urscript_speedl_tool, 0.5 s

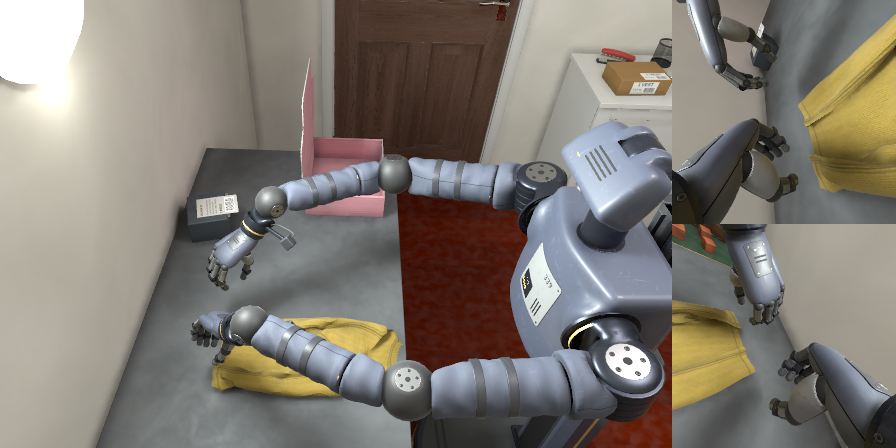R -235 968 788, -12 99 2, -79 -9 -60, 35, tips 14 22 125, 21 72 126, 4 72 125, -13 73 122, -28 75 109. L -257 995 611, -41 89 -21, 36 -6 -93, 34, tips 15 -23 124, 21 -72 125, 4 -72 125, -13 -72 122, -28 -74 109. Base. Camera 1879, 1 70 71, 100 -1 0

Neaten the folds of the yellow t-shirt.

speedl(in_tool([0.000, 0.000, 0.000, 0.00, 0.00, 0.00]), a=5) # right
rq_move(163) # right
set_thumb([0.000, 0.000, 0.000]) # right
set_index([0.000, 0.000, 0.000]) # right
set_middle([0.000, 0.000, 0.000]) # right
set_ring([0.000, 0.000, 0.000]) # right
set_little([0.000, 0.000, 0.000]) # right
speedl(in_tool([-0.024, 0.036, -0.014, -0.02, 0.31, -0.53]), a=5) # left
rq_move(161) # left
set_thumb([0.000, 0.002, 0.000]) # left
set_index([0.000, 0.000, 0.000]) # left
set_middle([0.000, 0.000, 0.000]) # left
set_ring([0.000, 0.000, 0.000]) # left
set_little([0.000, 0.000, 0.000]) # left
set_base([0.000, 0.000, 0.000])
